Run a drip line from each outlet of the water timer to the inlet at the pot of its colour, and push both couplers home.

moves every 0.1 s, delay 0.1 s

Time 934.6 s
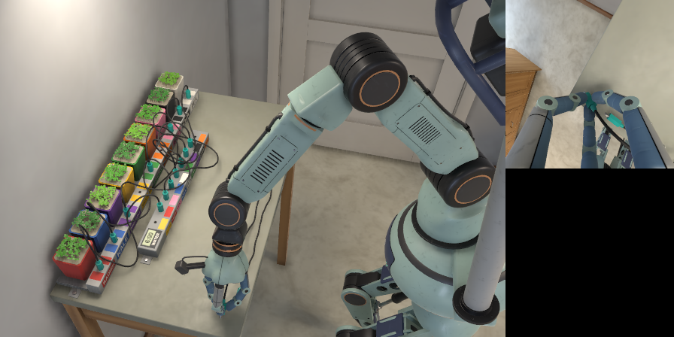C548 R484755376491593465524536590010t500487644i511506644m488506644e548634417

R496478509503496499500t500511494i483492490m517492490
R492467518505492499500t500512494i482491489
R488459528508489499500t500512493i481491488m518492489
R484458539510486498500t500513493m519491488
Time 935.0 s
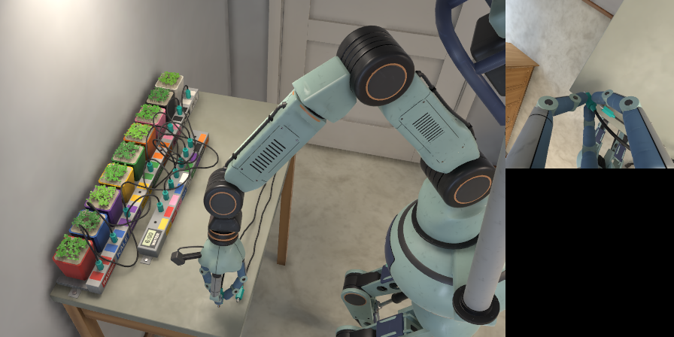C548 R481744382494595470516531594009t500488644i511506644m489506644e552630420

R481462546511484499500t500514492i480490486m520491487
R478468553513482500500i479489486m521490486
R478475555513481500500t500515491i478489485m522490485
R477481557514480501500i477488484m523489484
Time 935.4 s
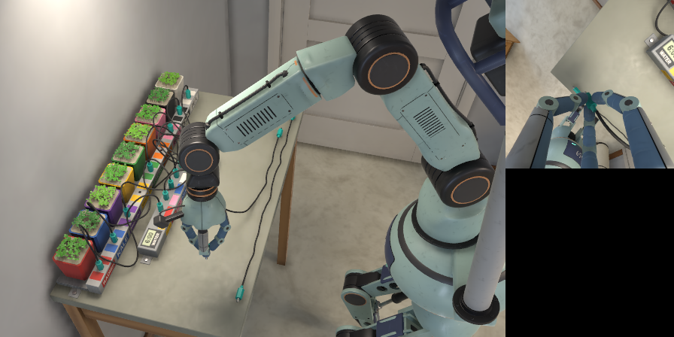C548 R473728403500599486492514599009t500488644i511506644m489506644e551631425

R476485558514480503500t500516490i476488483m524489483
R477488558514480504500
R477492559514479505500t500517489i475487481m525488482
R477496560513479506500t500518489i474487480m526488481
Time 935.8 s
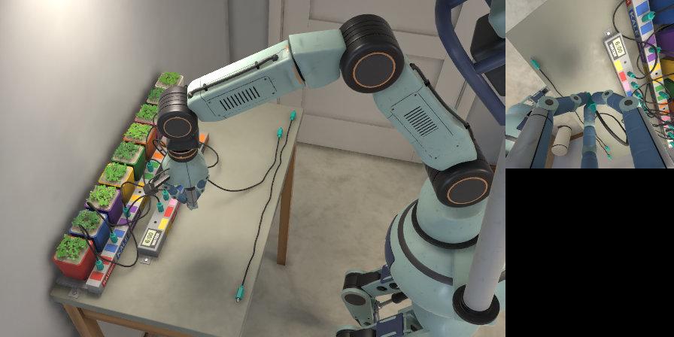C548 R463722428497600505463494593008t500489644i511506644m489506644e548633429

R477499560513479507500t500518488i473486479m527487479
R477502560512479508500
R477504560511480509500t500520488i472485478m528486478
R477508561510481510500t500520487i471485476m529486477
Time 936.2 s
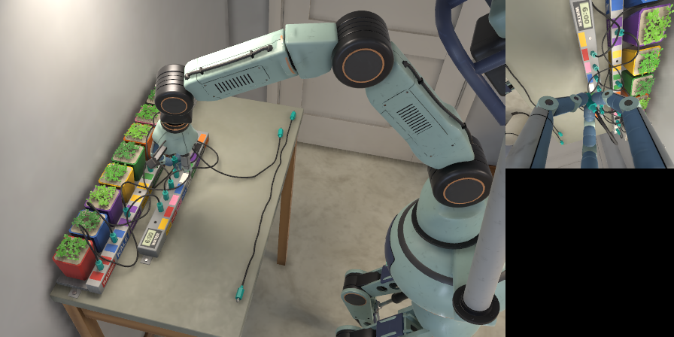C548 R455721451486597518442477578008t500489643i511506644m489506644e547635434

R477512560509481510500t500521486i470484475m530486476
R478518559508482510500i469484474m531485475
R479524555507484509500
R483530545506487508500t500522485i468483472m532485473
